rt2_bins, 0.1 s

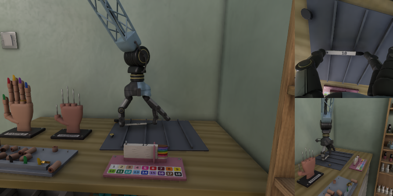R 612 -493 44, 0 -1 -100, -4 -100 1, 121, tips 0 -70 179, 30 126 155, 0 75 179, -30 126 155. Base. Camera -134 -397 284, 97 -18 -18, -18 -98 0

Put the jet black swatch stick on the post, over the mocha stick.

0 115 128 138 130 129 126 76 128 128 128 128 128 128 128 128 128 128 128 128 128 128 128
